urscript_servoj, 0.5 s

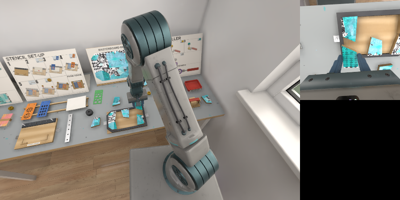R joints -30 36 -8 121 12 23 4, 455 170 867, 1 1 -100, -15 99 0, 42. Torso joints 563. Base. Camera -5 142 1564, 58 -6 -82, -10 -99 0
servoj([-0.5165, 0.6369, -0.1331, 2.1058, 0.2070, 0.3979, 0.0682])
rq_move(158)
set_torso([0.563])
set_base([0.000, 0.000, 0.0000])

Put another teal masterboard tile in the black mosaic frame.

servoj([-0.4938, 0.6732, -0.0996, 2.1385, 0.2140, 0.3323, 0.0400])
rq_move(162)
set_base([0.000, 0.000, 0.0001])
